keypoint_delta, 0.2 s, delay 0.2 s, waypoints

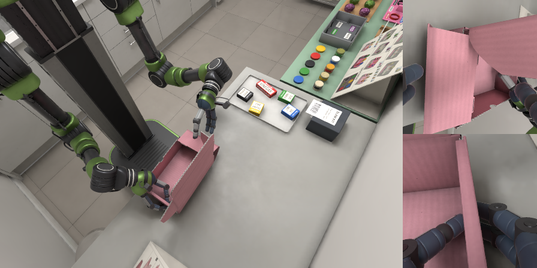R -206 821 186, 56 68 -47, -60 -6 -80, 3, tips 0 -10 143, 12 9 147, -12 10 145. L -59 716 418, -20 68 -71, -38 -72 -58, 99, tips 0 56 145, 12 -55 146, -12 -64 144. Base. Camera 844, -8 87 49, 100 9 0

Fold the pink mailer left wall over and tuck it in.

R501509500499498496504498503t500526485i500474486m500478489 L516561516513487495503489481t500500500i500500500m500508502 B500500500
